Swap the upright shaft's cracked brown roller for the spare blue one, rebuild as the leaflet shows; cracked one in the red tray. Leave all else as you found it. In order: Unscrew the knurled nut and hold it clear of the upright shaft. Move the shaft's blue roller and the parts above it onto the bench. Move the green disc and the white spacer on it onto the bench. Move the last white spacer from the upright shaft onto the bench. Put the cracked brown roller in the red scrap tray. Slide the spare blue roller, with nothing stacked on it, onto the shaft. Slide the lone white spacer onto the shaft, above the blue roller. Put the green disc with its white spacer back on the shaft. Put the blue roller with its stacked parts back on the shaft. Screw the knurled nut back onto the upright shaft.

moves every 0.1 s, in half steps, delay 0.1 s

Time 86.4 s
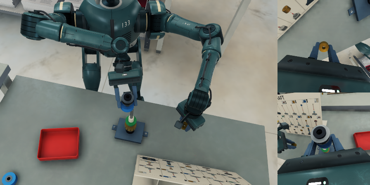C557 R503702358516564425402500480049e421658410 L564736357500600500445500583029e585678428

R450568481e458526485
R458588485e466534481
R458596485e470540479
R456598485e472542479
R456598485e474546479
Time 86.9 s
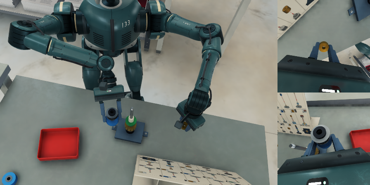C557 R489724353516564425402500479049e410666406 L564736357500600500445500583029e585678428

R456598485e474550481
R456598485e476550483
R460594487
R464588489
R474572491
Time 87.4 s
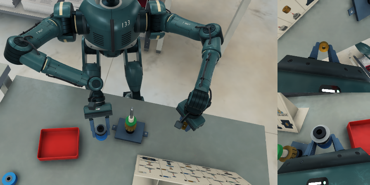C557 R478751349516565425402500479049e403680401 L564736357500600500445500583029e585678428

R488548496e504530490
R498526500e508512494
hold
hold
hold
